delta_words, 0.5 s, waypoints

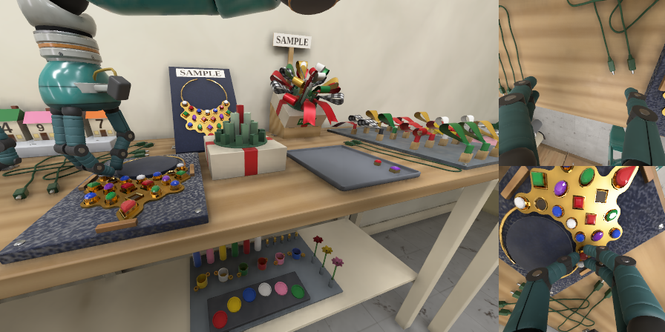R -234 110 273, -1 100 0, -29 0 -96, 4, tips 0 -11 145, 12 10 147, -12 10 147. L -407 60 214, -25 97 -7, 92 26 29, 126, tips 0 75 146, 12 -74 147, -12 -74 147. Base. Head -16 23. Camera 1010, 0 38 92, 100 0 0

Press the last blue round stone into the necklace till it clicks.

R right 1 down 12 away 1 close 4t500503499i500498499m500499499 L right 0t500500499 B500500500
